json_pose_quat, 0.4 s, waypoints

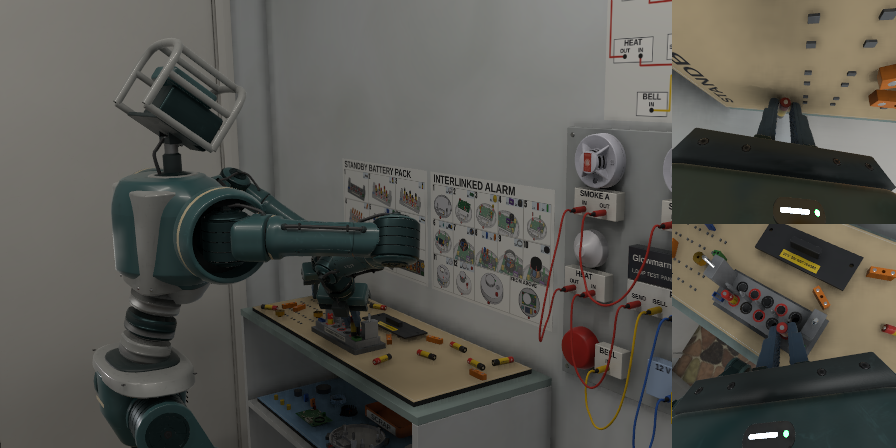R 415 -55 80, 46 42 -78, 68 -74 1, 13. L 548 352 28, 19 57 -80, -95 31 0, 18. Base. Camera -473 -1561 646, 48 85 -19, 87 -50 -3
{"right": {"position": [0.415, -0.055, 0.080], "rotation": [0.117, -0.879, -0.344, -0.307], "gripper": 0.013}, "left": {"position": [0.548, 0.352, 0.028], "rotation": [0.257, -0.558, 0.766, 0.187], "gripper": 0.018}, "base": [0.000, 0.000, 0.000]}

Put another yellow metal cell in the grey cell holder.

{"right": {"position": [0.415, -0.056, 0.072], "gripper": 0.000}}
